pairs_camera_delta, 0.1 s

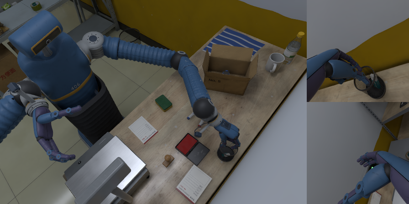R -230 86 573, 96 10 -25, -15 97 -19, 116, tips 15 -27 139, 23 111 142, 6 111 142, -11 111 137. L 337 200 915, 25 69 68, -86 -16 49, 17, tips 17 -18 145, 15 -63 143, 6 -37 66, -9 -36 57. Camera 1032, -13 -54 -83

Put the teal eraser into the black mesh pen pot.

R: position x=+1 y=+1 z=+0 | L: position x=-12 y=-24 z=-24 rotation rx=-2.8 ry=-2.8 rz=-1.1 grip=+1 thumb thumb_x=-1 thumb_y=+1 thumb_z=+0 index index_x=+0 index_y=+0 index_z=+0 middle middle_x=+0 middle_y=+0 middle_z=+2 ring ring_x=+0 ring_y=+1 ring_z=+2
